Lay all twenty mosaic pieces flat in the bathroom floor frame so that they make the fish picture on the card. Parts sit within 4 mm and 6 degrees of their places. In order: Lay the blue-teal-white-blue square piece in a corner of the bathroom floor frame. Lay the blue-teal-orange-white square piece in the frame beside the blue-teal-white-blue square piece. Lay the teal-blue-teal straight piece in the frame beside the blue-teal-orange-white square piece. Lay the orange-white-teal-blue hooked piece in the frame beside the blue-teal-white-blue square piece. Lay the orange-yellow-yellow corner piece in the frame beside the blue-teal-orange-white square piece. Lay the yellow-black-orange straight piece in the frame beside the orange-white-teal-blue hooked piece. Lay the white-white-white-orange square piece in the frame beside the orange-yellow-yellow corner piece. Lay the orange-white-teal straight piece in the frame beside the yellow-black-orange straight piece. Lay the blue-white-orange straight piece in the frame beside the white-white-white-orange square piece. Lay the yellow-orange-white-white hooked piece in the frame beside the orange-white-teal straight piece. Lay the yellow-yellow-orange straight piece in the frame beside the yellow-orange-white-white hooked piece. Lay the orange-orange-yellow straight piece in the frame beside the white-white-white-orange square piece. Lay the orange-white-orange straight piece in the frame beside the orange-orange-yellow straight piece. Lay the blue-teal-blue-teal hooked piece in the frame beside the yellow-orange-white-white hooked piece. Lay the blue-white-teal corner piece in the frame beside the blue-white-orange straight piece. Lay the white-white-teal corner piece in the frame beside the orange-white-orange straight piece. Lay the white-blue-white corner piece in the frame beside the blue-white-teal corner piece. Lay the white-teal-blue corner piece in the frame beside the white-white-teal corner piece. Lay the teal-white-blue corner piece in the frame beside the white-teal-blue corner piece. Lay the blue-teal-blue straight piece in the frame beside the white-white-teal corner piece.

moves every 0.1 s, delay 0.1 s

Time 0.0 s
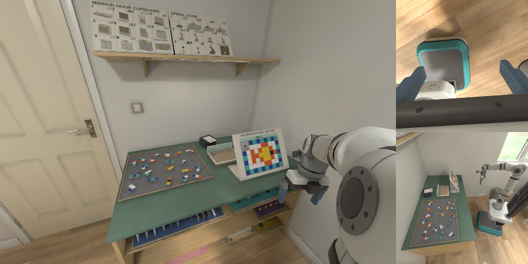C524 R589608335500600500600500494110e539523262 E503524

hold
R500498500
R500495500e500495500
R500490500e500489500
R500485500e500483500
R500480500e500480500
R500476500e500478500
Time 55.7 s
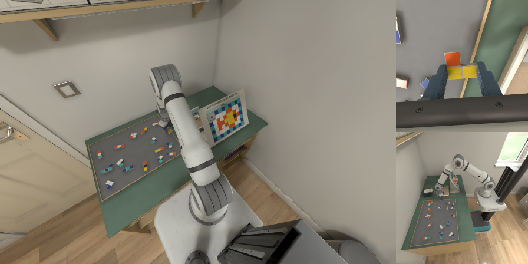C551 R449691413499600500563501578043e475562360 E464551

R555500545500512499500
R554500545500511499500
R553500544500511500500
R548501540501509500500
R541502534501507500500
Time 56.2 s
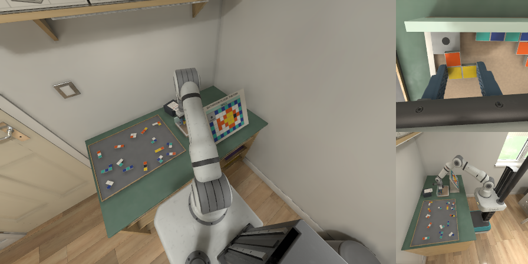C551 R476692436500600499577501563043e491571370 E464551

R529505524501504499500
R517507514500502500500
R507505506500501500500
R502501502
hold
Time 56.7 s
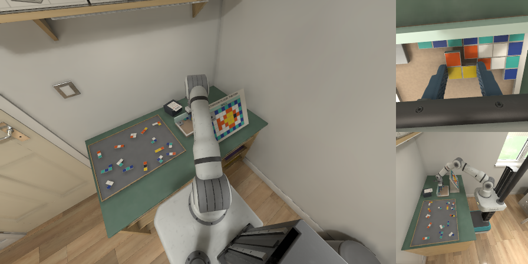C551 R487694445500600500581500559043e496577373 E464551

hold
hold
R500501500
R500503500
R500504499
R499503499
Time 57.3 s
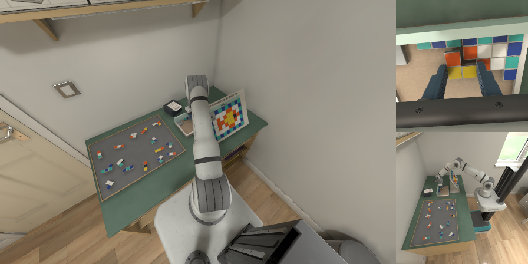C551 R487695445500600500581500559043e496578374 E464551

R499503500
R500504500
R501504501
R501502502
hold
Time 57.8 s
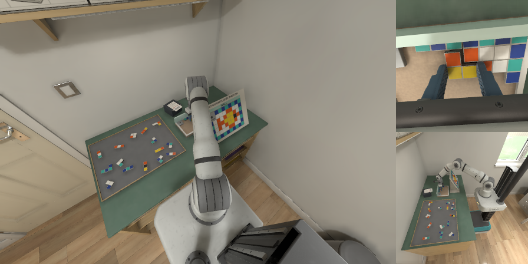C551 R487697445500600500581500559043e496579374 E464551

R500501501
hold
R500500501
hold
hold
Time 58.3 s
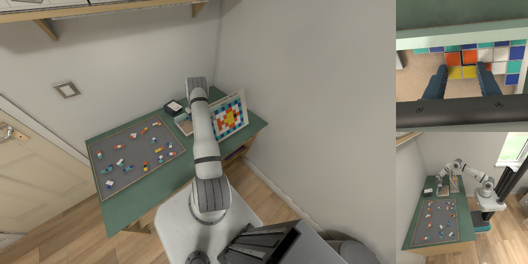C551 R487697446500600500581500559043e496580374 E464551

R500500499500500500510
R500500499500500500504
hold
hold
hold
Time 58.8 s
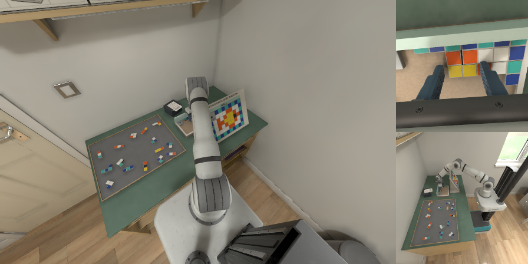C551 R487697446500600500581500559047e496580374 E464551

hold
R499488498
R495477493500501500482
R483471477500502500500
R470475459500503500500
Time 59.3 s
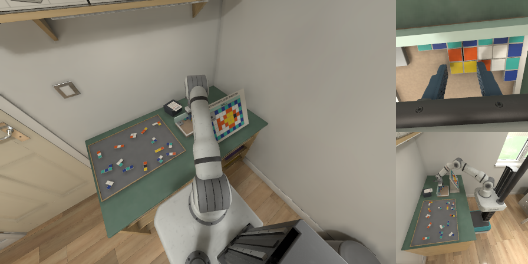C551 R485691444500600500581500558034e495572371 E464551

R461484447500504500500
R458492443500505500500
R458498442499505500500
R457499442499505500500
R457499441500506500500
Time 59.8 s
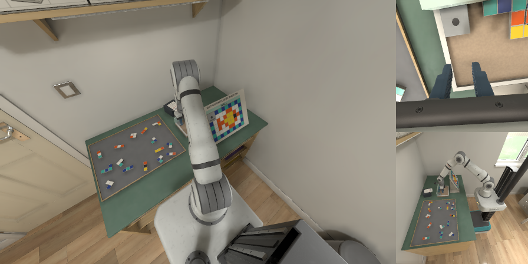C551 R466686417500600500585500552029e482555358 E464551

R457499441500506500500
R457500441499506500500
R457500441499506500500
R457500442500506500500
R457499442500506500500
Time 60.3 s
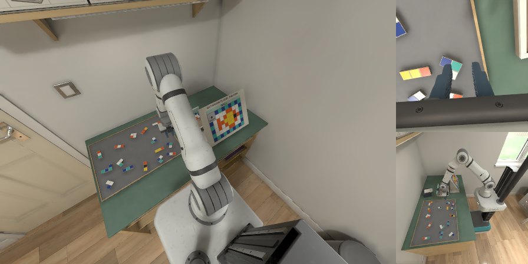C551 R443686387501600500591499542029e467547344 E464551

R457500442499506501500
R457500442499506501500
R457501442499505500500
R458504443500504500500
R463510450500504500500
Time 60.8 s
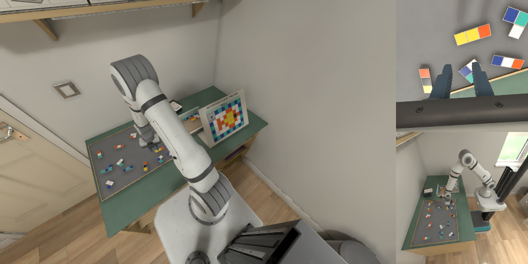C551 R421686357501600500594499533029e451545328 E464551

R471517459
R482521475499502501500
R491520489
R497512498
R499505500
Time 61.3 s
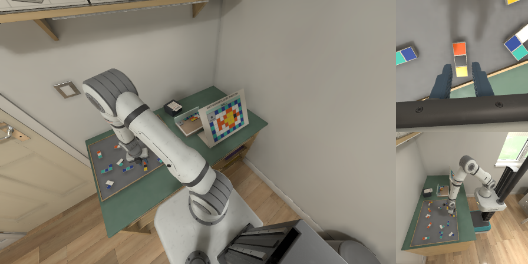C551 R411694343500600500596500529029e441551323 E464551

hold
hold
R500505500
R500511499
R500514499
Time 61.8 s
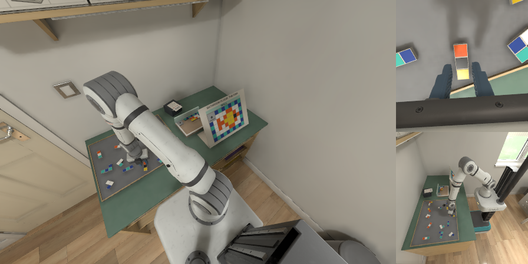C551 R411696343500600500596500529029e440552324 E464551

R500513500500501500500
R500509500
R500506500
R500503500
hold
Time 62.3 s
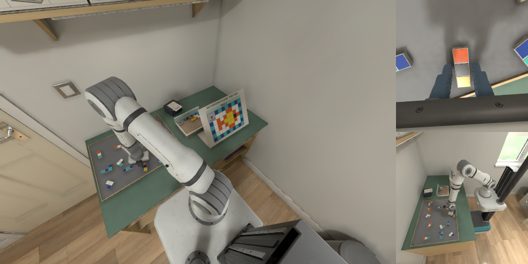C551 R410701343500600500596500528029e438556325 E464551

hold
R500500500500500500489
hold
hold
hold
hold
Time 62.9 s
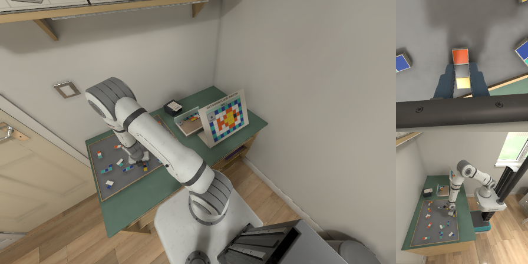C551 R410702343500600500596500529021e438556325 E464551

hold
R503488503
R508477508500502500500
R521473524500507500500
R534479540500512500500
R543488552500515500500
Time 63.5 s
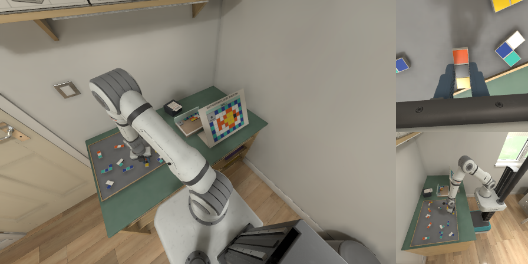C551 R418693352500600500598500520021e447549329 E464551

R547495555500517499500
R548499556500519499500
R547500556500520500500
R547500556500521500500
R548500556501522499500
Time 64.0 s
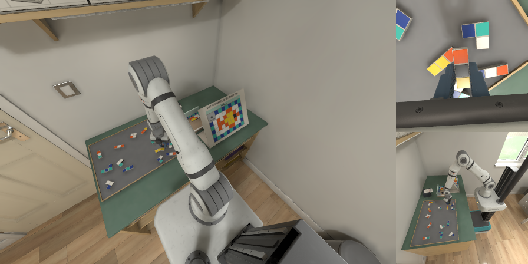C551 R442691380499600499599501487021e465550346 E464551

R548501557501523499500
R548501557501523499500
R547500556500523500500
R547500556500522500500
R547500557501522499500
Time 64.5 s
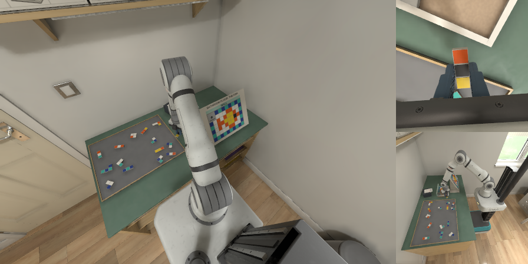C551 R466691408499600499586500449021e483556359 E464551

R548501556501521499500
R547500556501519499500
R547500555500517500500
R542501550500515500500
R536502542501512500500
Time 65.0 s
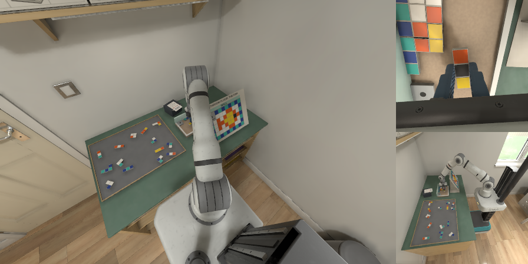C551 R490692436499600499565500424021e498569370 E464551

R525505530501508499500
R515506518
R506505508
R502502503501501500500
R500500500
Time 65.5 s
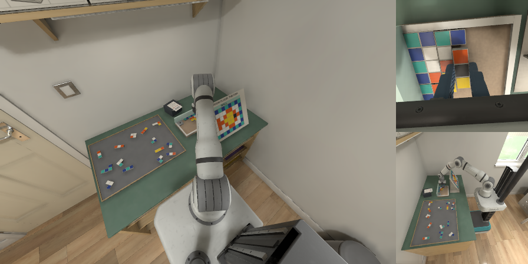C551 R498694445500600500559500419021e502576374 E464551

hold
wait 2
R500500500
R499502500
R499503499
R499504499
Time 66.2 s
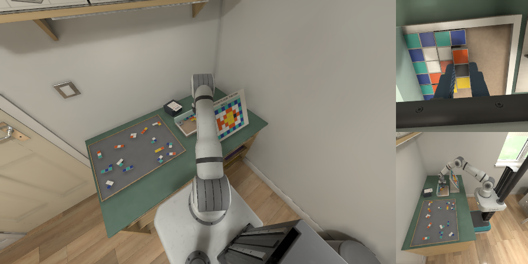C551 R498694445500600500559500419021e502577374 E464551

R500504500
R500504500
R501503501
R501503501
R501502502
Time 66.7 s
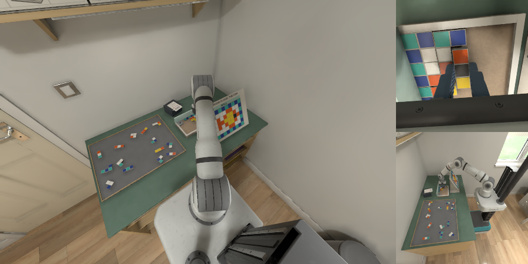C551 R498696445500600500559500419021e502578374 E464551

hold
R500500501
hold
hold
R500499500500500500504
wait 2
